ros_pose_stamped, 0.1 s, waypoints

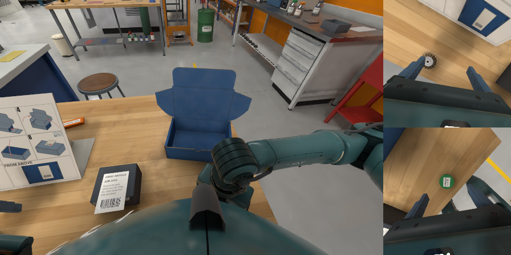R 248 -55 98, 0 -1 -100, -50 -87 1, 94. L 170 514 100, 21 15 -97, 47 -88 -3, 102. Base. Head 4 47. Camera 109 6 531, 68 5 -73, 7 -100 0
right_pose: {position: {x: 0.2483, y: -0.0554, z: 0.0975}, orientation: {x: 0.967, y: -0.256, z: 0.000, w: 0.003}}
right_gripper: {position: 0.0939}
left_pose: {position: {x: 0.1702, y: 0.5137, z: 0.1004}, orientation: {x: -0.962, y: -0.240, z: -0.119, w: 0.046}}
left_gripper: {position: 0.1017}
base: {forward: 0.0000, left: 0.0000, turn_left: 0.000}
head: {pan: 0.070, tilt: 0.819}

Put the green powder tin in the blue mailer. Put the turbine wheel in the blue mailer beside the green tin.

right_pose: {position: {x: 0.2485, y: -0.0554, z: 0.0973}, orientation: {x: 0.967, y: -0.256, z: 0.000, w: 0.003}}
left_pose: {position: {x: 0.1261, y: 0.5465, z: 0.1007}, orientation: {x: -0.960, y: -0.252, z: -0.114, w: 0.048}}
base: {forward: 0.0001, left: -0.0001, turn_left: -0.001}
head: {pan: 0.060, tilt: 0.810}
